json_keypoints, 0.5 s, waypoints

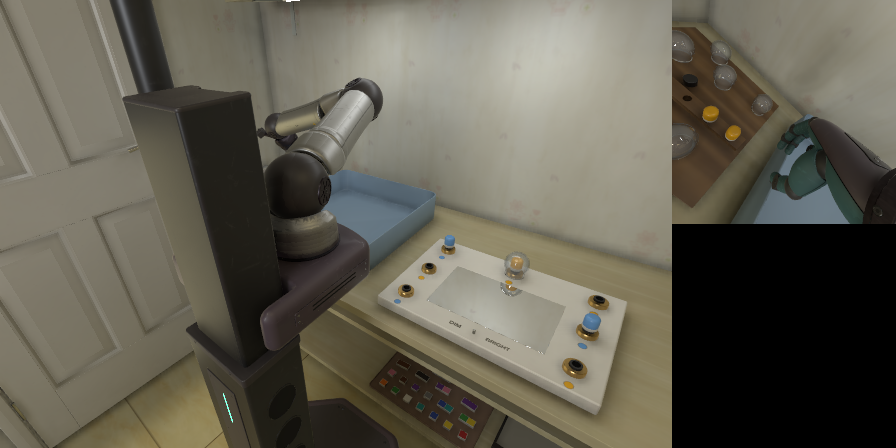R 506 473 126, 0 -1 -100, 99 15 -1, 35, tips 15 22 124, 24 72 125, 6 72 125, -10 40 66, -21 39 59. Base. Camera -309 -426 606, 64 59 -49, 65 -75 -5
{"arm": {"points": [506.5, 473.9, 245.9, 478.7, 468.8, 126.1, 533.1, 477.0, 125.7], "thumb": [14.8, 22.1, 124.0], "index": [23.6, 72.0, 125.2], "middle": [5.9, 72.1, 125.2], "ring": [-10.2, 40.0, 66.3], "little": [-21.3, 39.3, 59.5]}, "base": [0.0, 0.0, 0.000]}

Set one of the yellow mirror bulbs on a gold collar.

{"arm": {"points": [524.4, 618.9, 220.1, 502.3, 601.3, 100.3, 545.8, 635.3, 100.0], "thumb": [14.9, 22.0, 124.0], "middle": [5.9, 72.0, 125.2], "ring": [-10.3, 39.9, 66.3], "little": [-21.6, 39.3, 58.7]}, "base": [-0.1, 0.0, 0.000]}
